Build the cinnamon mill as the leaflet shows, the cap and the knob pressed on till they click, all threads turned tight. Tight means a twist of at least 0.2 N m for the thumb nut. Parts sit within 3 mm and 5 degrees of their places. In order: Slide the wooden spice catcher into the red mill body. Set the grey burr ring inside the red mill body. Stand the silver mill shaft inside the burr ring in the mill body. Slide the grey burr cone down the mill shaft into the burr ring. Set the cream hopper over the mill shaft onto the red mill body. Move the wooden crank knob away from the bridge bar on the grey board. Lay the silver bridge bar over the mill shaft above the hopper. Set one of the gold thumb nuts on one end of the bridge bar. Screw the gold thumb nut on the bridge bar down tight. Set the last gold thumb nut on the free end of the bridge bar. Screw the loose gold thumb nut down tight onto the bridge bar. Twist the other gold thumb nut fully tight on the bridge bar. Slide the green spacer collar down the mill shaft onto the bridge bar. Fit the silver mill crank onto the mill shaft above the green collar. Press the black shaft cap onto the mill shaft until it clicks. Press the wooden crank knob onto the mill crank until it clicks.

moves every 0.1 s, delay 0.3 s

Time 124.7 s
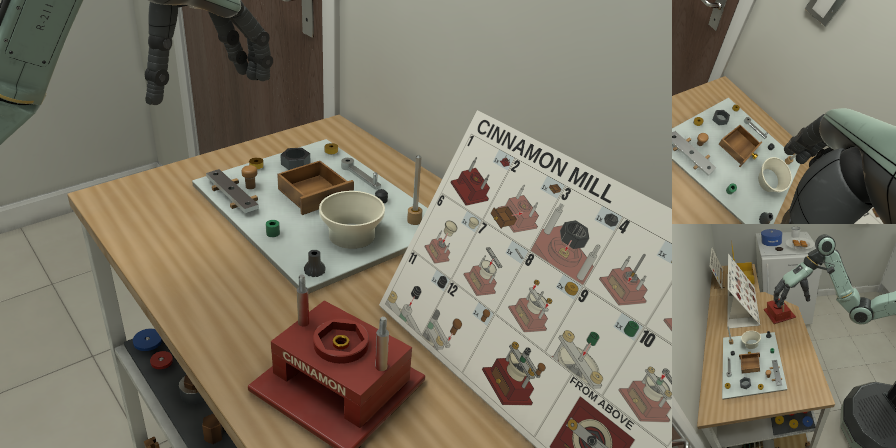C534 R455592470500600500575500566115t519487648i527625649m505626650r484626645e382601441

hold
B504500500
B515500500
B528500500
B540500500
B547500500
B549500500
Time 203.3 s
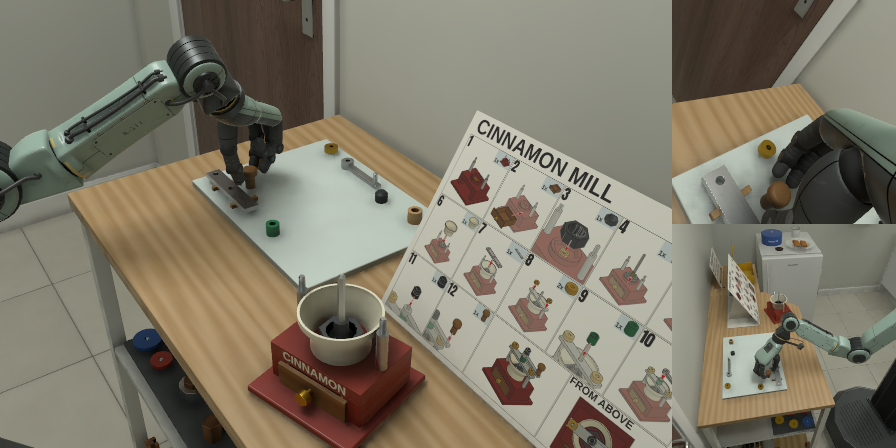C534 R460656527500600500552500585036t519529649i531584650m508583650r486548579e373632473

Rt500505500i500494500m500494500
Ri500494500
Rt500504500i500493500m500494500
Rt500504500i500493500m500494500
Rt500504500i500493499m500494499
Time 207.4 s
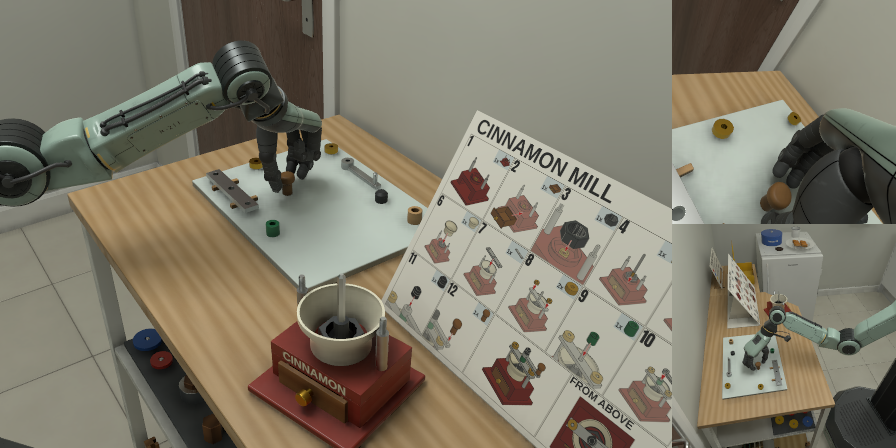C534 R477657521500600500552500585040t519526648i530585649m508585650r486549574e385624473

hold
R500496500
R500489500
R498479500500501500500
R495469500500502500500
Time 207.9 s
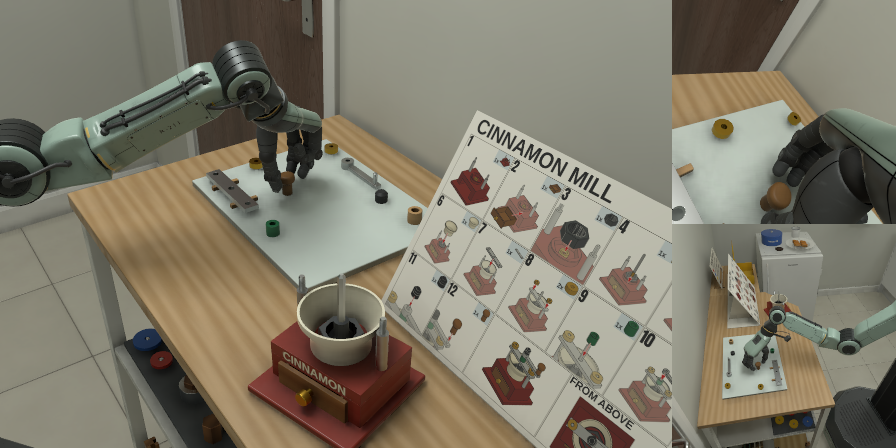C534 R477657521500600500552500585041t519526648i531586650m508586650r486548579e385624473

R487471499500506500500
R477483498500512500500
R470493498499515500500
R468496498499516500500
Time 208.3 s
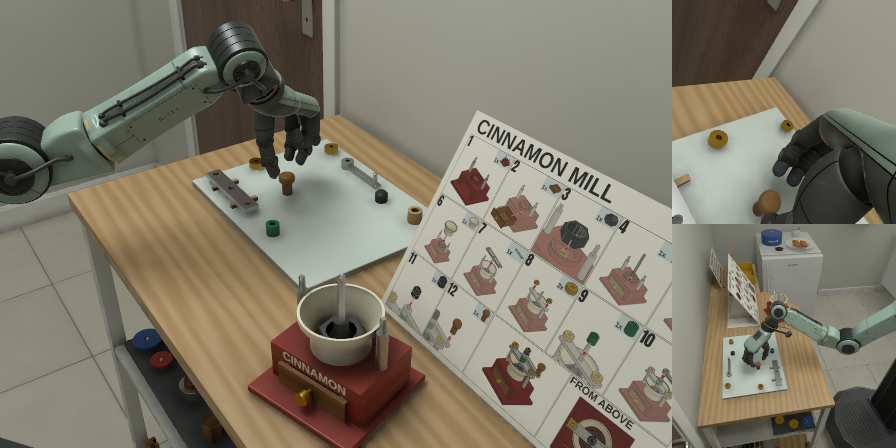C534 R475648521500600500553500585041t519526648i531586650m508586650r486548579e386623473

R470497498500516501500
R472497498500514501500
R477498498500511501500
R484499498500508501500
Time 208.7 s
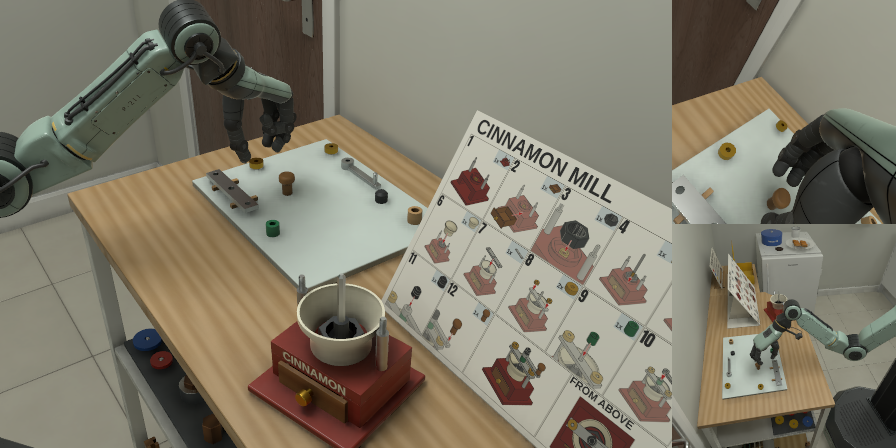C534 R464642520501600500570499571041t519526648i531586650m508586650r486548579e376631474

R491500499499505501500
hold
hold
R500500500500500500500
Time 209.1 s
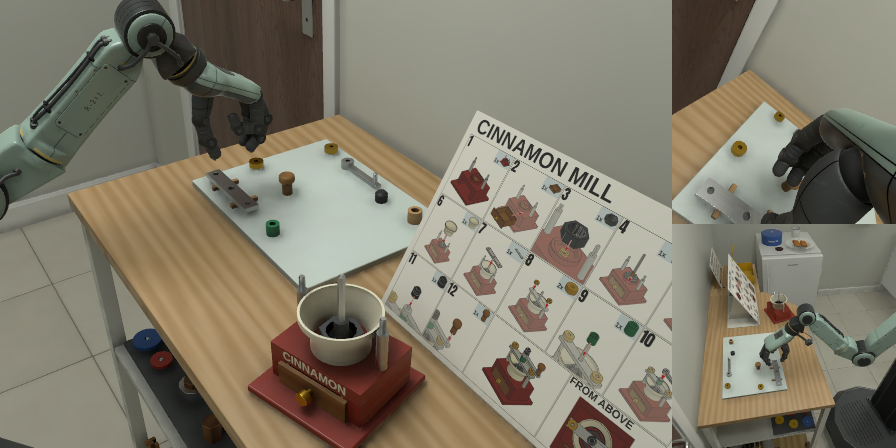C534 R454641519501600501581499559041t519526648i531585650m508586650r486548579e367635473

hold
R500503500
R500509500
R500518500
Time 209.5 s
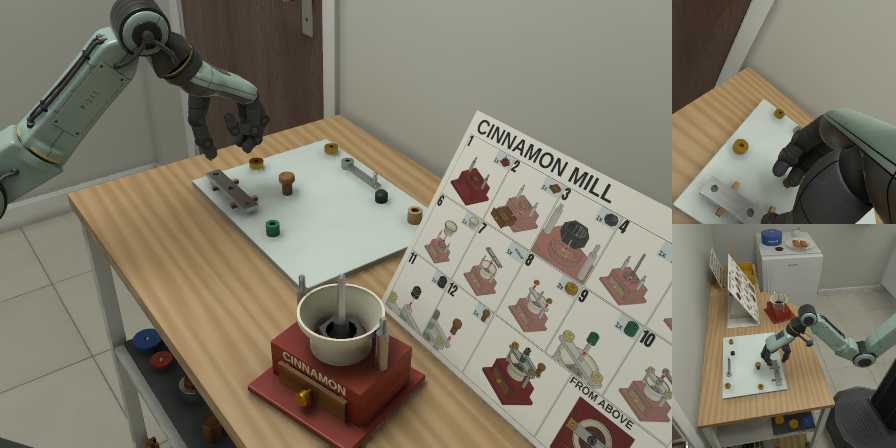C534 R453641519500600500583500556041t519526648i531585650m508586650r486548579e366635474

R500527500
R500531500
R499531500
R499526500
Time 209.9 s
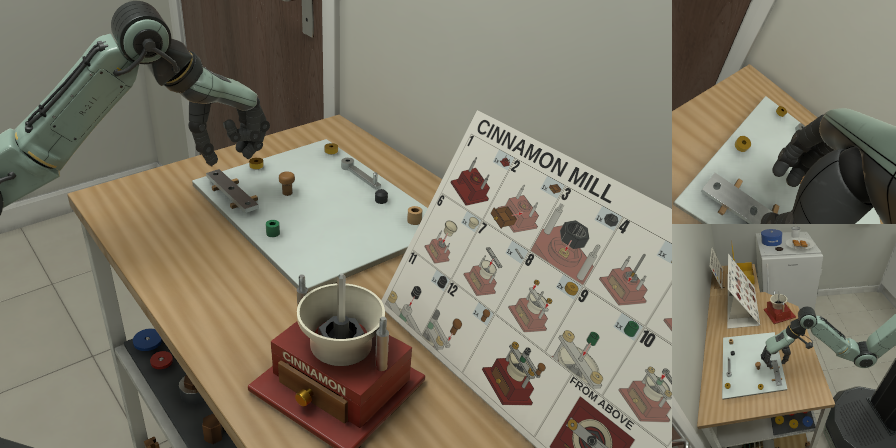C534 R453645519500600500583500556041t519526648i531585650m508586650r486548579e364637473

R500518500
R500510500
hold
hold
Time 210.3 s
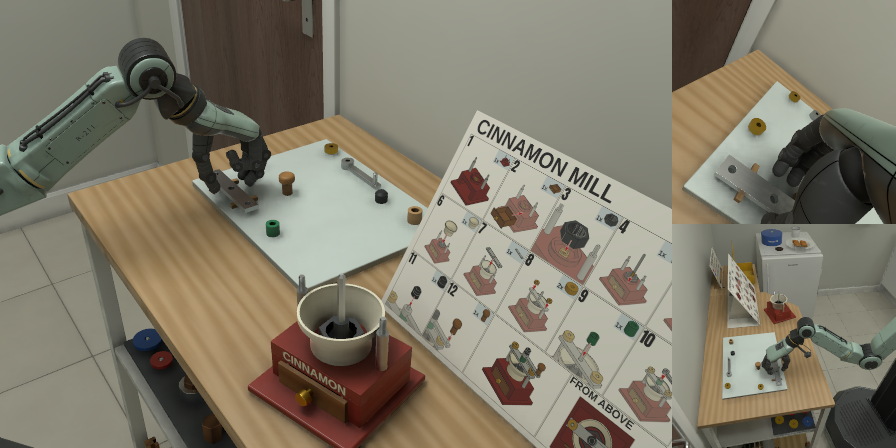C534 R453659519500600500583500556041t519526648i531585650m508586650r486548579e358639471

hold
hold
Rt500503500i500497500m501497500
Rt500504500i500495500m501495500
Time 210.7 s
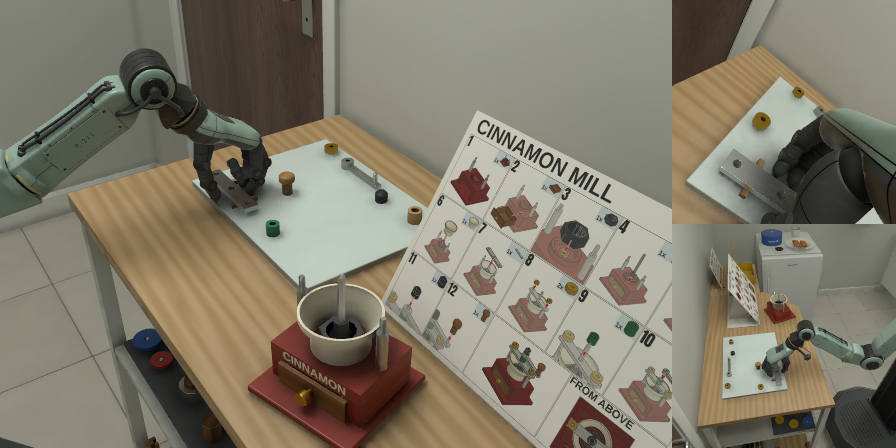C534 R453661519500600500583500556041t519526648i531585650m508586650r486548579e357640470

Rt500504500i500495500m500495500
Rt500504500i500495500m500495500
Rt500503500i500495500m500495500
Rt500503500i500495500m500495500
Rt500503500i500495500m500495500
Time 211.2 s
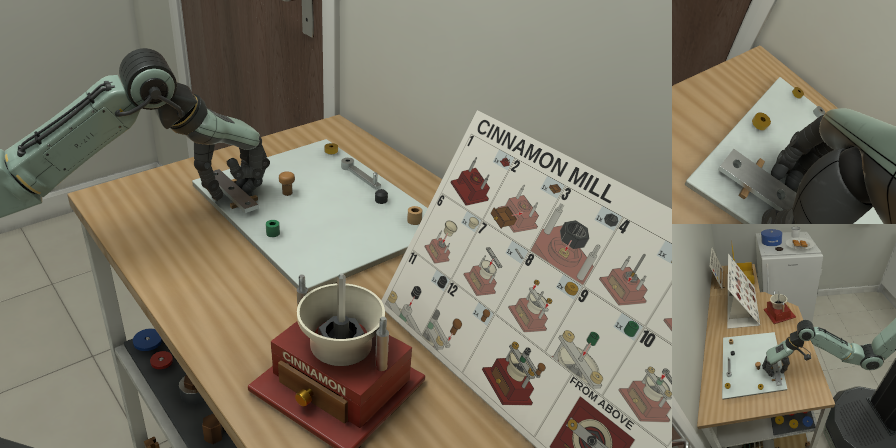C534 R453661519500600500583500556032t519530648i531581650m508582650r486548579e357640470

Rt500504500i500501500m500495500
Rt500502499i499498499m500499499
Rt501509498i499495499m500497498r500500498
Rt501516496i499492498m499493497r500500496
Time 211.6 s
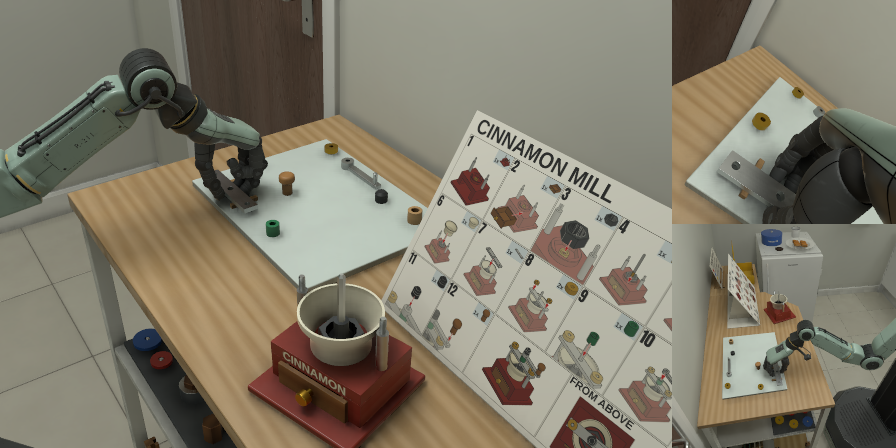C534 R453661519500600500583500556024t519533649i531575650m508575650r486548579e357640470

Rt501517496i499492498m499492497
R500495499t501517495i499491497m499491497r500500497
R500486499r500500497
R504477492500499499500r500500497
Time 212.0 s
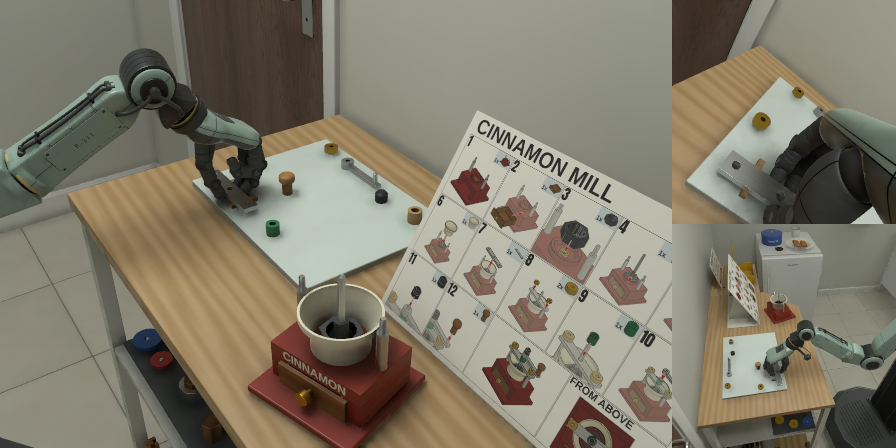C534 R453661519500600500583500556021t520534648i531575650m508575650r486548577e357640470

R509470478r500501497
R514468467500499498500r500501497
R516469461500498497500
R516470460500498498500r500501497
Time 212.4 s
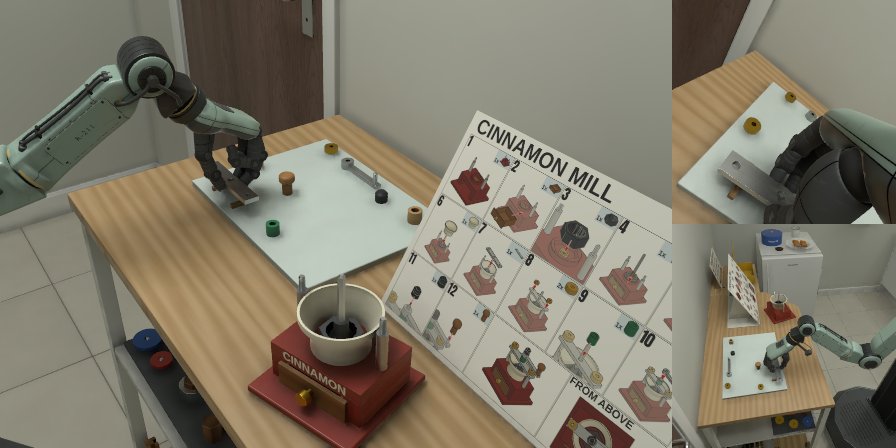C534 R454654516501600500582499557021t519535648i531574650m508575650r486549573e359639470

R516470459500498498500
R517470459499498497500
R517470460499498497500r500502499
R517470460500498498500
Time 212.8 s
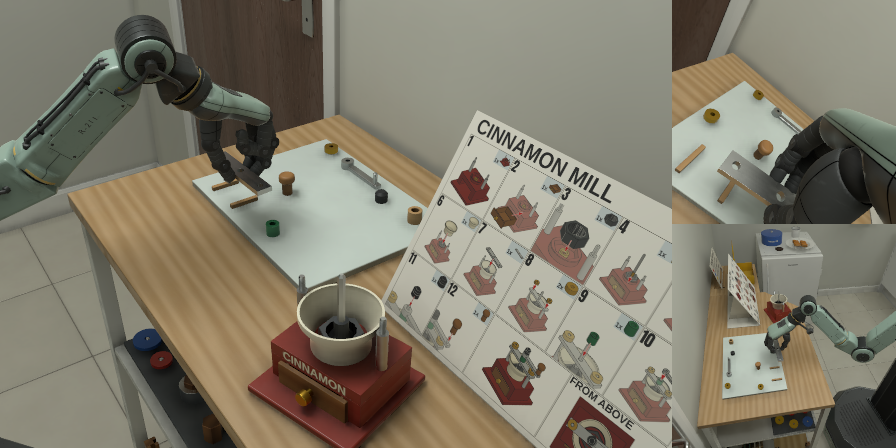C534 R461641499505600501581496559021t519534648i531574650m508575650r486550569e367636466

R516471459500499498500
R516471459499499497500
R517473458499498498500
R518476456500498499500
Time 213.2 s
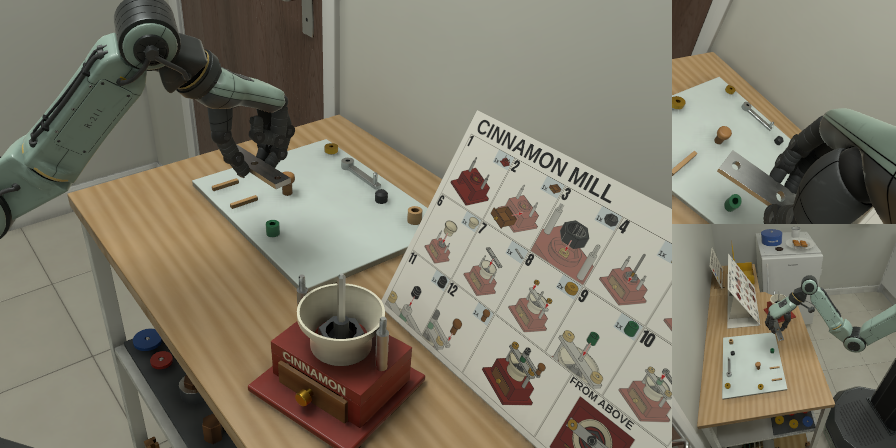C534 R469627481509600501579493561021t519534648i531574650m508574650r486552568e378630459

R519480455500498500500
R520485454499497501500
R520490452499497502500
R521494452499497503500
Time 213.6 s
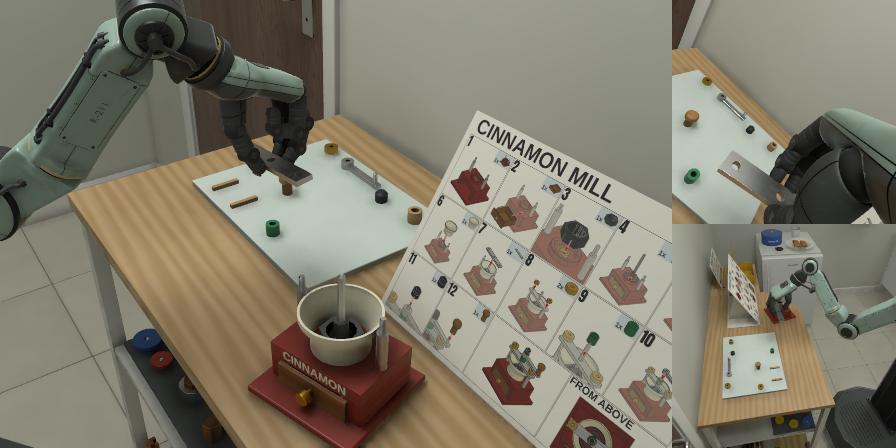C534 R477617464511599501577491563021t519534648i531574650m508574650r486552568e389623449

R521496452499497504500
R520498453500497504500
R519499455500497504500
R518502459499497503500
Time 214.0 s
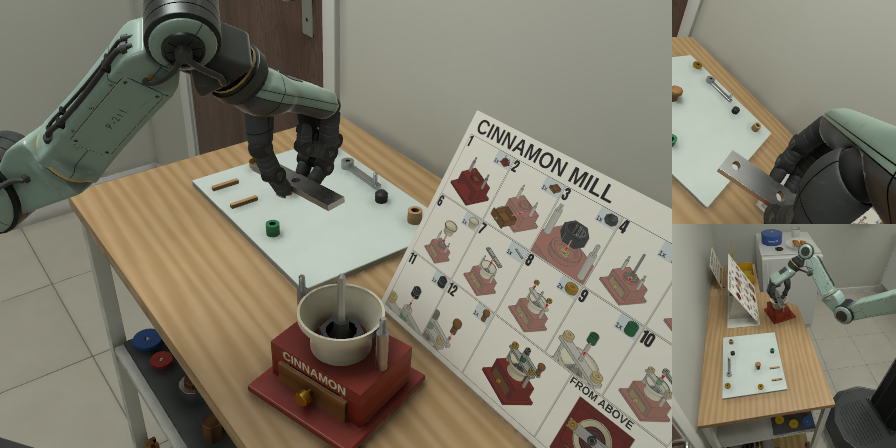C534 R487613440507600500573495568021t519534648i531574650m508574650r486552568e398611437

R515507465499495501500
R513512470499494500500
R510514477499495500500
R506514486499496500500
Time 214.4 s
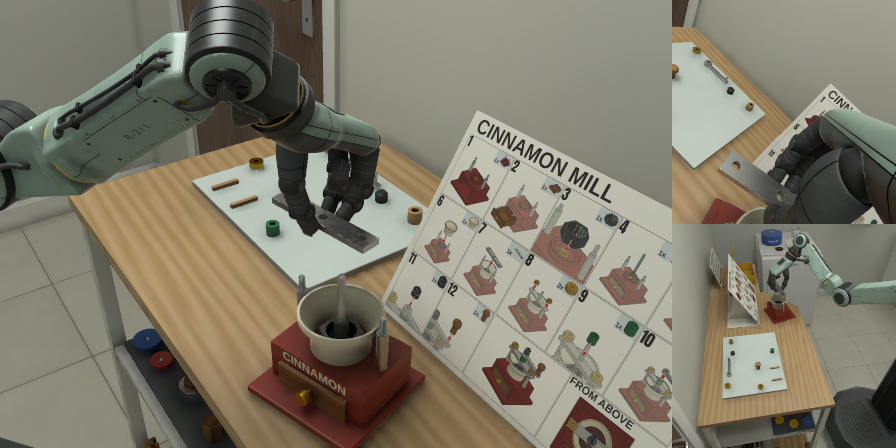C534 R496614421500600501569499572021t519534648i531574650m508574650r486552568e406596425

R503511494
R501505499
hold
hold
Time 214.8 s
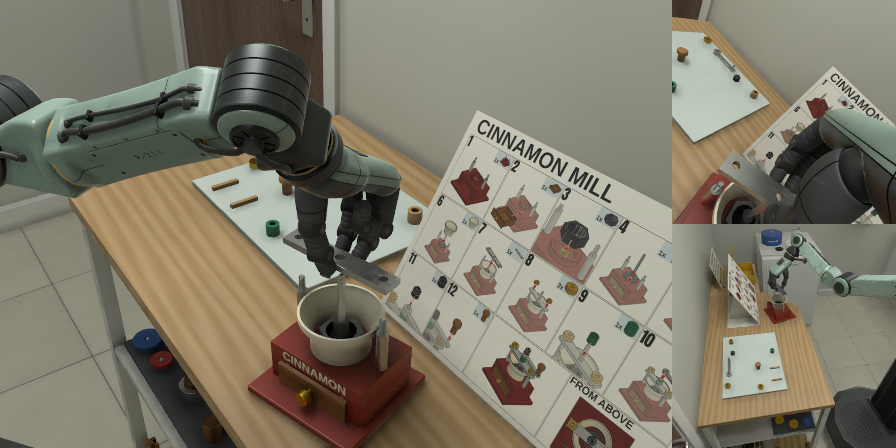C534 R499620412499600500564500577021t519534648i531574650m508574650r486552568e409586419

hold
hold
R500500501500499500500
R499502501
R499503501
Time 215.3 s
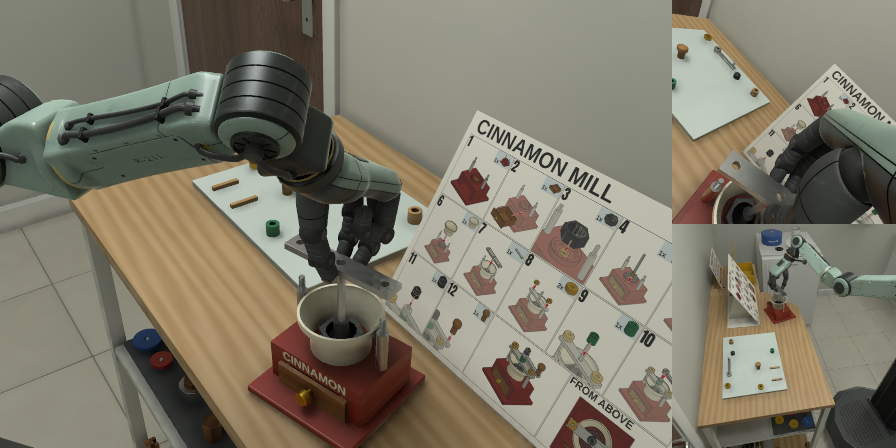C534 R500621412500600500564500577021t519534648i531574650m508574650r486552568e409587419

R499503501
R500502500
R500502500
R499502500
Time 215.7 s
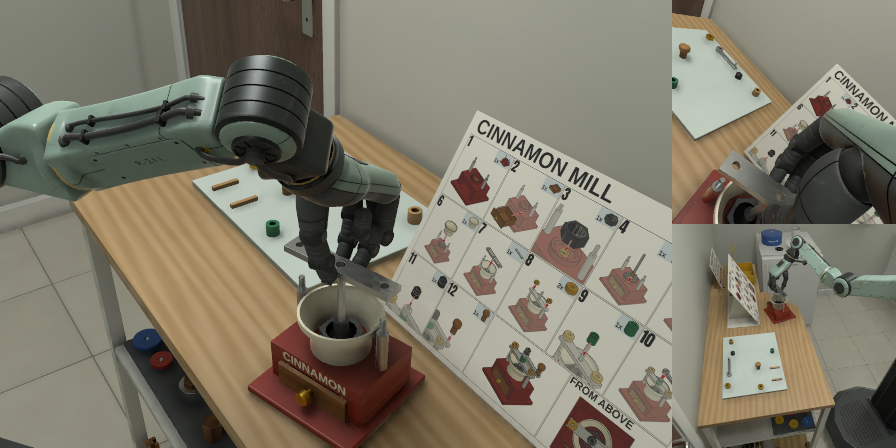C534 R500622412500600500563500577021t519534648i531574650m508574650r486552568e409587419

R499503500
R500503500
R500503501
R500503501
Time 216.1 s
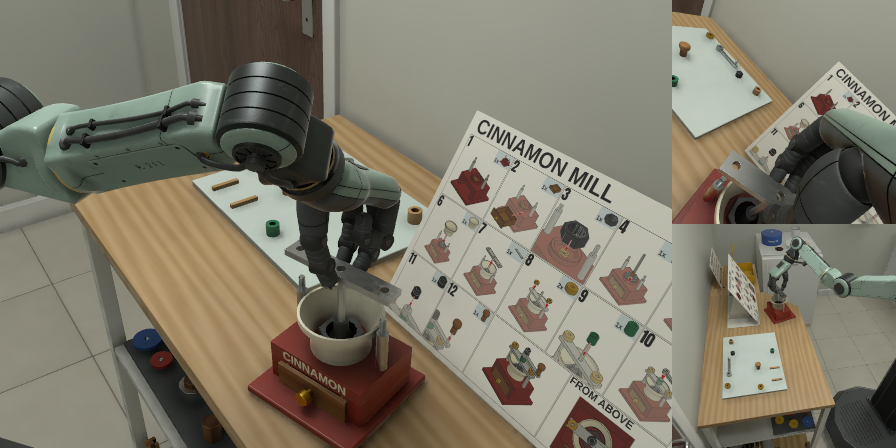C534 R500623412500600500563500577021t519534648i531574650m508574650r486552568e408587420

R500503500
R499503500
R499503500
R500504500
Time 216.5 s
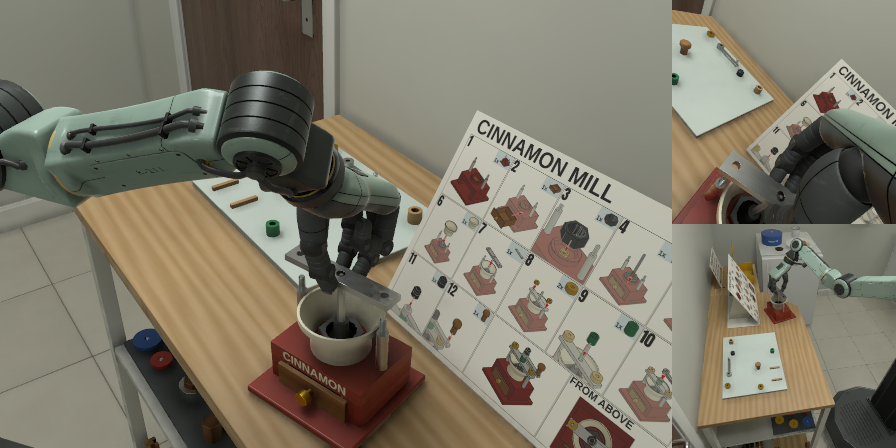C534 R500625412500600500563500577021t519534648i531574650m508574650r486552568e408588420

R500504500
R500504500
R500504500
R499504501
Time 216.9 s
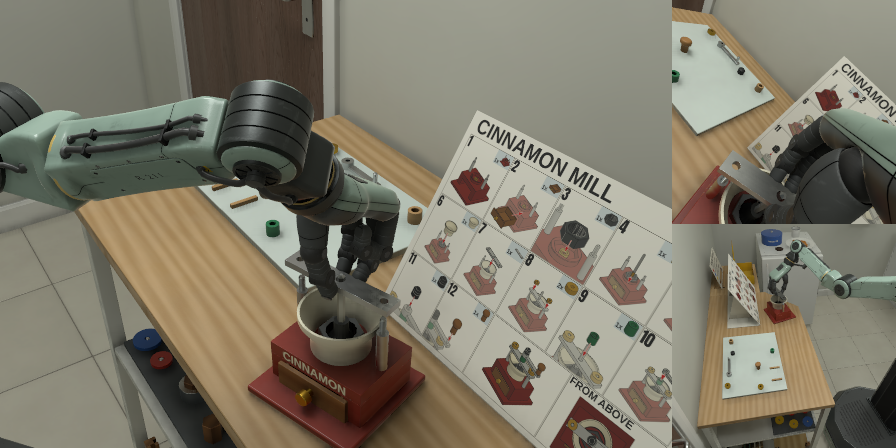C534 R500627412500600500563500577021t519534648i531574650m508574650r486552568e408589420

R499504501
R500504500
R500504500
R500504500
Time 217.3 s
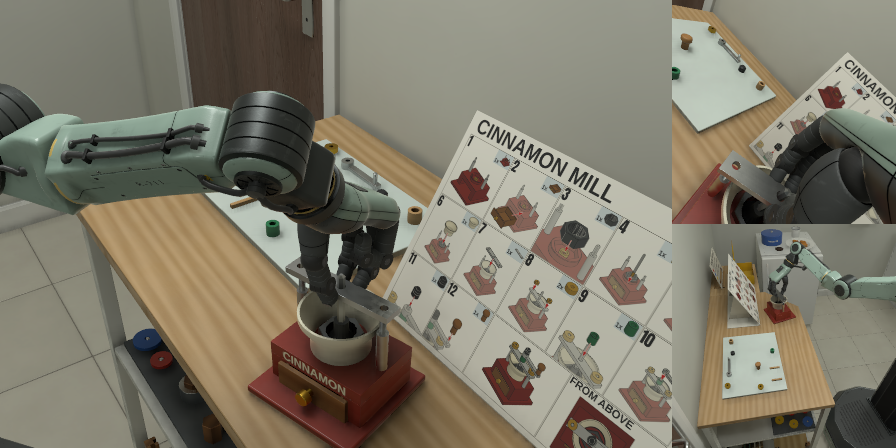C534 R500630412500600500563500577021t519534648i531574650m508574650r486552568e408589420

R499505500
R499505500
R499504500
R500504500
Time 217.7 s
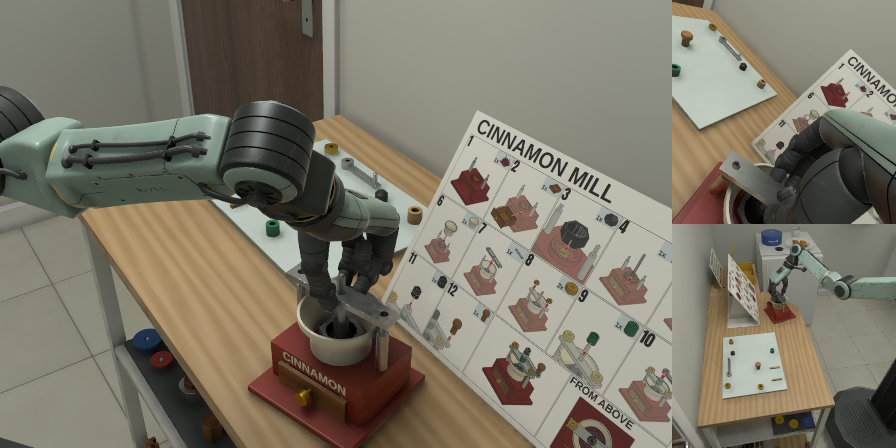C534 R500632412500600500563500577021t519534648i531574650m508574650r486552568e407590420

R500504500
R500504501
R500505501
R499503500
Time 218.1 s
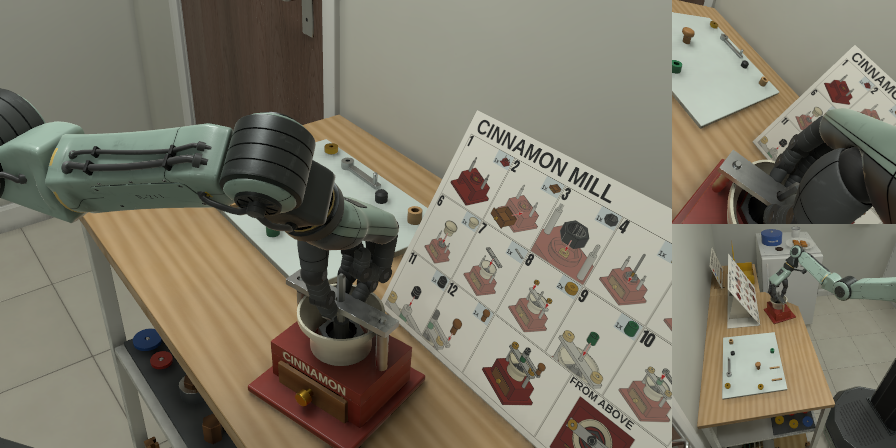C534 R500635412500600500563500577021t519535648i531574650m508574650r486552568e407591420

R499500500
hold
R500500500
hold
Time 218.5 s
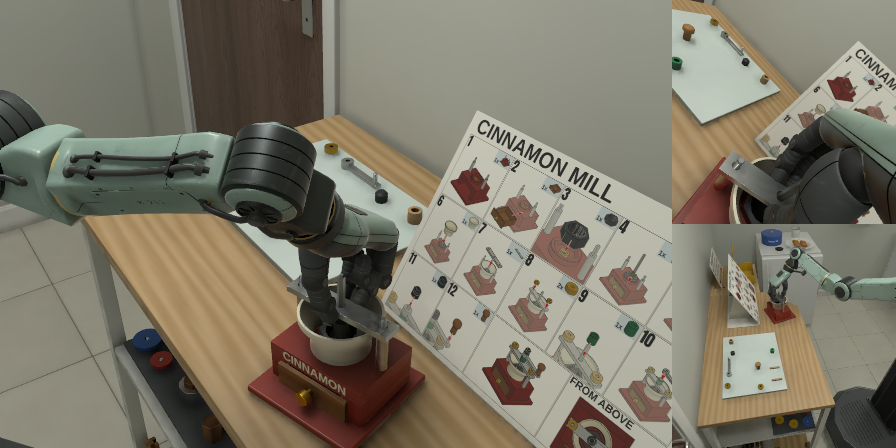C534 R500637412500600500563500577021t519534648i531574650m508574650r486552568e407591420

R500501500t501509498i499495499m500496498
Rt500501500i500500501m500499500
Rt500499500i500501500m500501500
Rm500501500
Rt500500499i500501499m500501500
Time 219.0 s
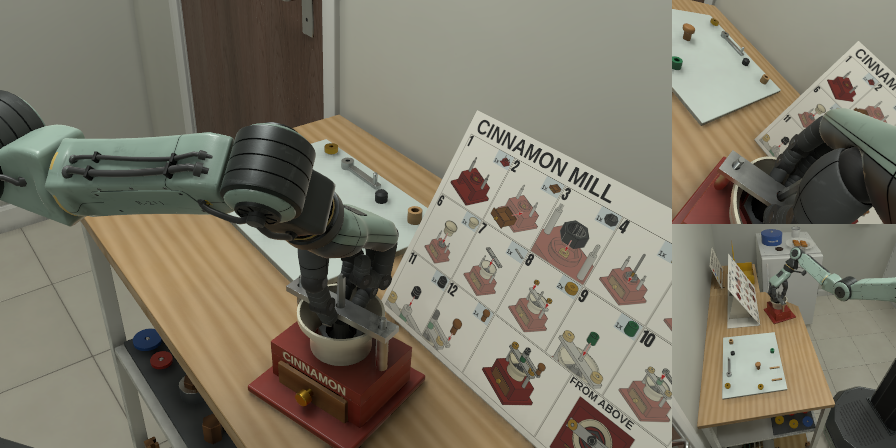C534 R500637412500600500563500577022t519533648i531575650m508575650r486552568e407591420

Rt500499500i500501500m500501500
Rt500496500i500506500m500505500r500500501
Rt500494500i500507500m500508500r500498505
Rt500496500i500506500m500506500r500499506
R500499500t500499500r500499506
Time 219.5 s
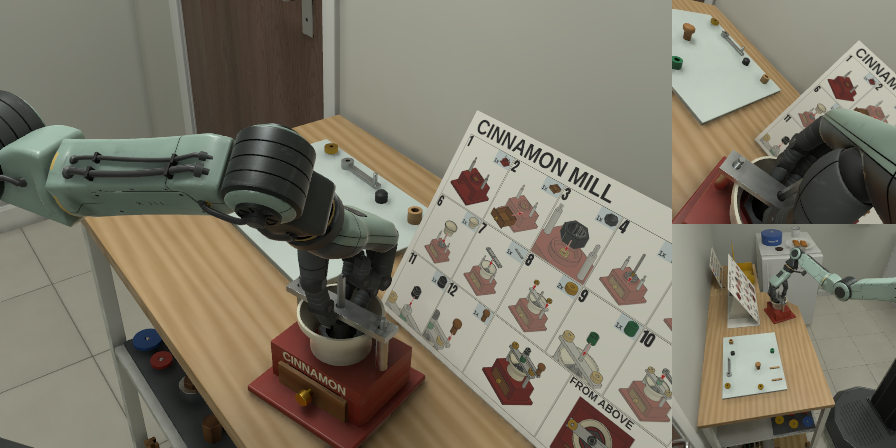C534 R500637412500600500563500577025t519532648i531576650m508576650r486552568e407591420

Rt500502500r500499506
Rr500498505
R500494500r500498504
R500486500r500499502
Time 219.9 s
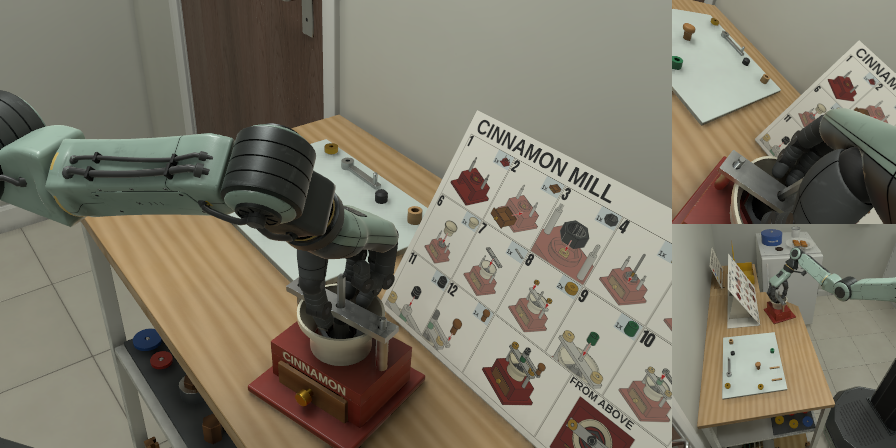C534 R500637412500600500563500577037t519527648i531583650m508583650r486551574e407591420

R500475501
R500464501
R499463500
R499472500
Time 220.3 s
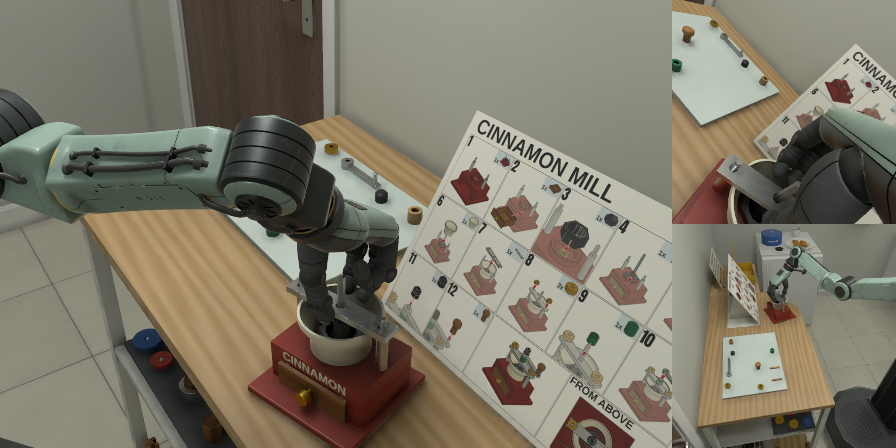C534 R500634412500600500563500577035t519529648i531583650m508584650r487548579e407590420

R500484500
R500494500
hold
R500500500
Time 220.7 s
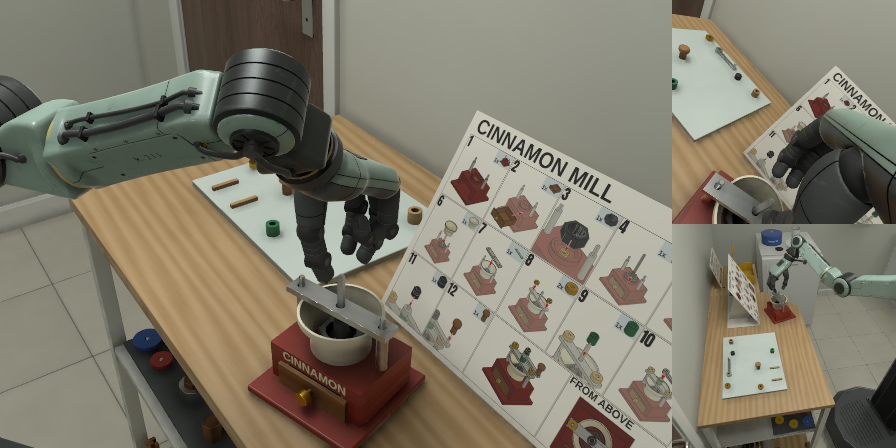C534 R499619412500600500563500577035t519529648i531584650m508584650r486548580e409586419

hold
Rt500499501i499502501m500499499
Rt500490502i498512502m499490493
Rt500476502i496527502m499474474
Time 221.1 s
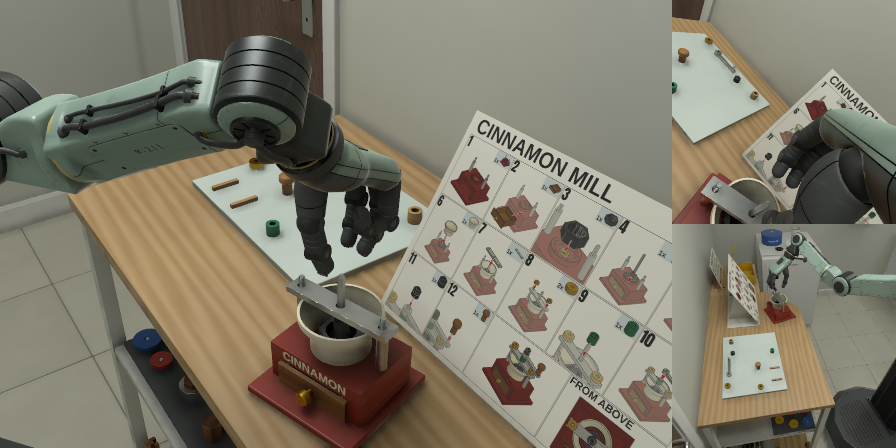C534 R500618412500600500563500577035t519529648i531584650m508584650r486548580e409585419

Rt501469500i493532499m499474456
Rt501471497i493526496m498483456
Rt501481497i493516496m500496473
Rt500490498i495506498m502499487
